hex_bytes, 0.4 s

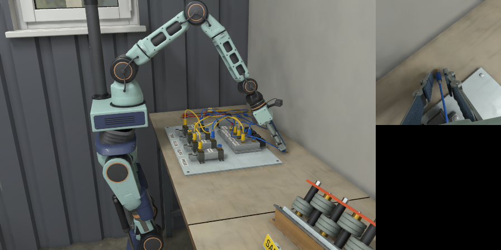R 372 564 1334, 50 86 -12, -23 -1 -97, 28. Base. Camera 1454, -1 33 94, 100 3 0

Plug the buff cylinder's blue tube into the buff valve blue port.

7DE80486F800800800CB2800800800
